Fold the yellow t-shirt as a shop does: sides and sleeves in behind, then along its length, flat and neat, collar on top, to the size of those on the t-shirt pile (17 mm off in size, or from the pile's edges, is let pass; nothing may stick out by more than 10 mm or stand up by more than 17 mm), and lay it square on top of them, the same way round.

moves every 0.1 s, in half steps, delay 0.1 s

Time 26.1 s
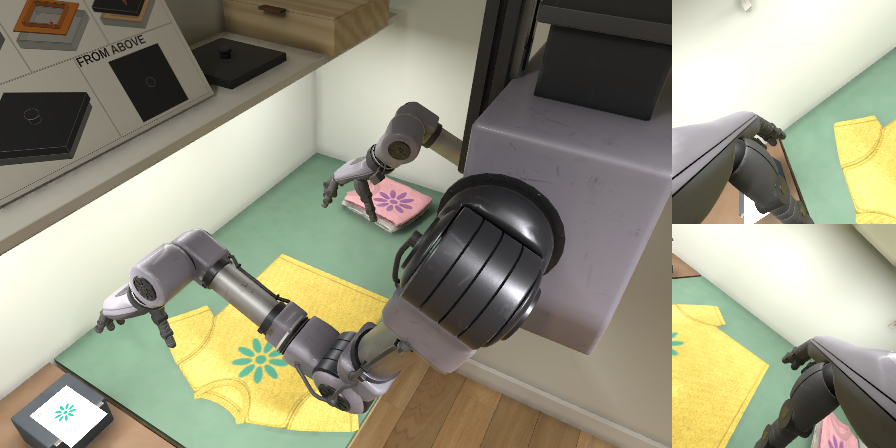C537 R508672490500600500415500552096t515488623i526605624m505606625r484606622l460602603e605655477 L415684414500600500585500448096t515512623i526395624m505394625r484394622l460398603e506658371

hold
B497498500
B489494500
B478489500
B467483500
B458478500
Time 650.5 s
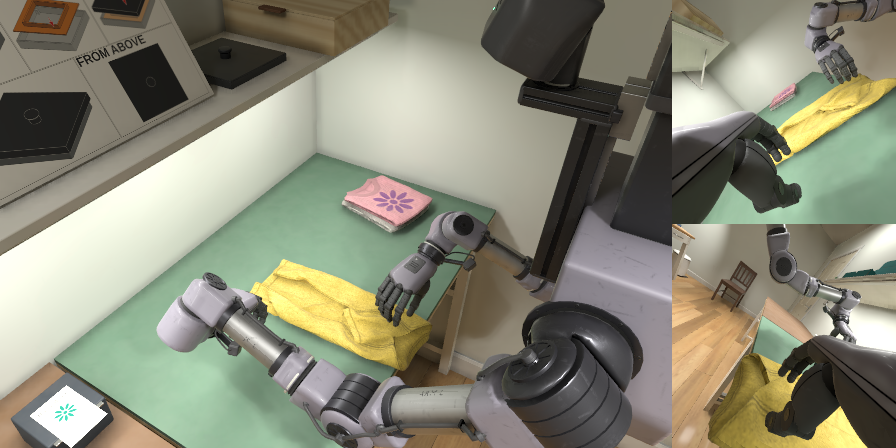C537 R538720457476594476433466434049t515515624i523579625m505579625r486580622l465580609e633702450 L458709436512596525457527414040t515480624i523426625m505426625r487426622l466425609e509680369

R477482499500498500500
R465486498500496500500
R451486498498494501500
R440488499498494501500
R432490498500494500500
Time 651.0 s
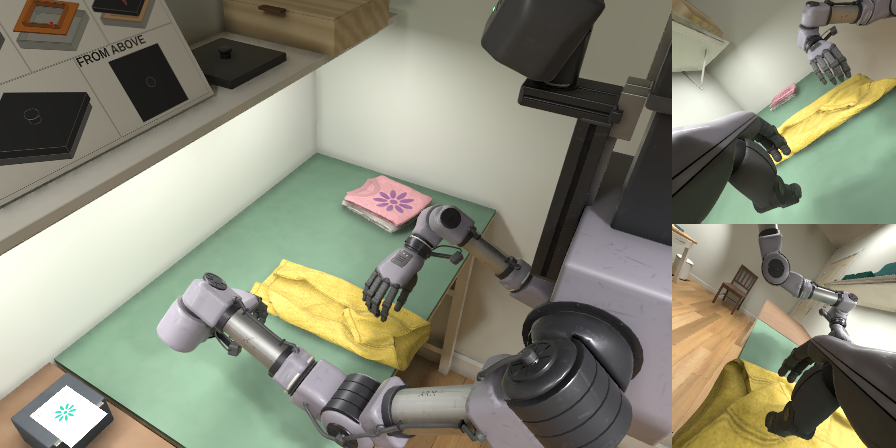C537 R529717456476594474435465432049t515515624i523579625m505579625r486580622l465580609e623703449 L458709436512596524457527414040t515480624i523426625m505426625r487426622l466425609e509680369

R428492497500492500500
R428492497499492502500
R432494498499492502500
R434498499500492500500
R432500498500494500500
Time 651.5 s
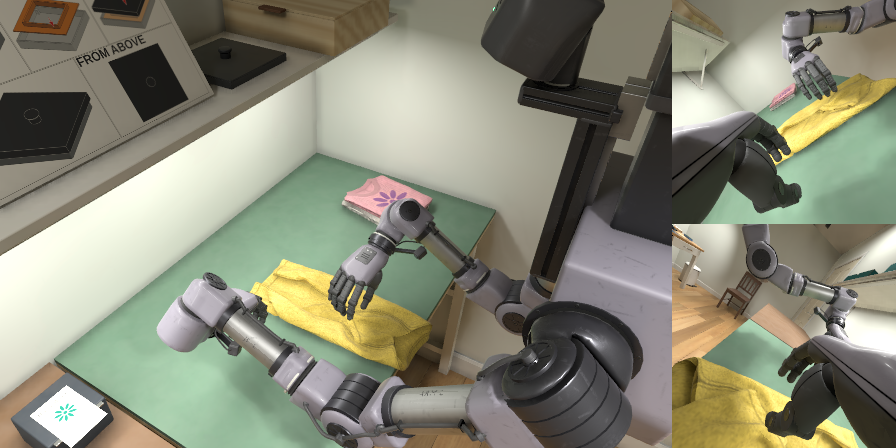C537 R510715456478593472441464428049t515515624i523579625m505579625r486580622l465580609e598702444 L458709436512596525457527414040t515480624i523426625m505426625r487426622l466425609e509680369

R428500497499492502500
R426502497499492502500
R428502497499494502500
R432502498499494502500
R444502500502494501500
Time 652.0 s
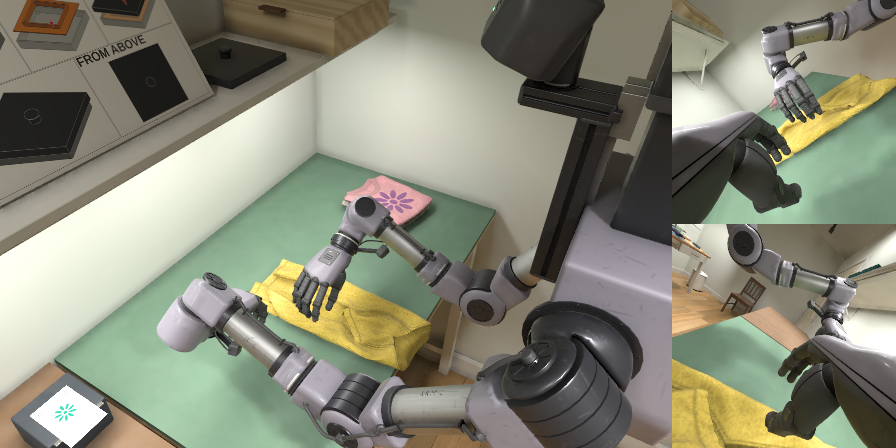C537 R491715455479593469446463424049t515515624i523579625m505579625r486580622l465580609e578695445 L458709436512596525457527414040t515480624i523426625m505426625r487426622l466425609e509680369

R456504500502496501500
R475506499499498502500
R490510499
R498516501
R500522500
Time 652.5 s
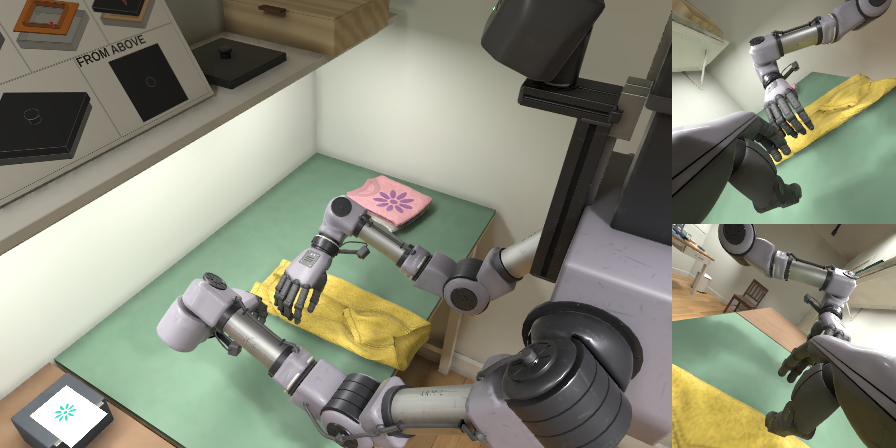C537 R483717455479593469449462423049t515515624i523579625m505579625r486580622l465580609e569689446 L458709436512596525457527414040t515480624i523426625m505426625r487426622l466425609e509680369

R502526501
R503528503
R501524502
R501520502
R500512500
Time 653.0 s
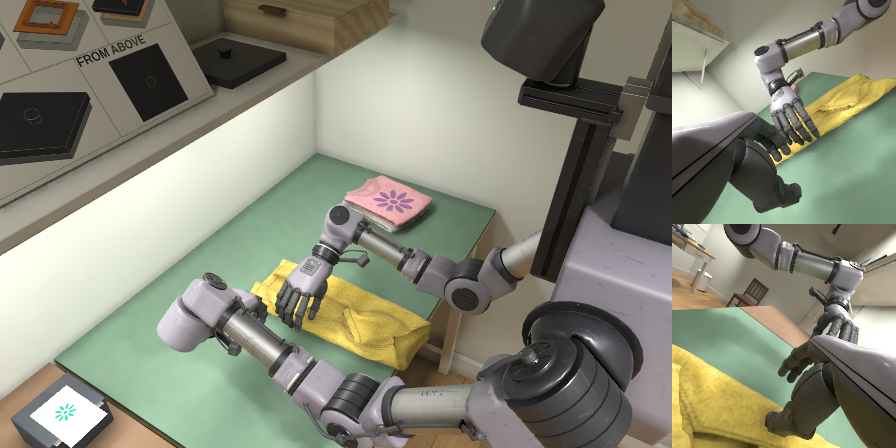C537 R483724455479593469449462423049t515515624i523579625m505579625r486580622l465580609e570689447 L458709436512596525457527414040t515480624i523426625m505426625r487426622l466425609e509680369

R500508500
R499504502
R501500502
R503500505
R505500506t501499500
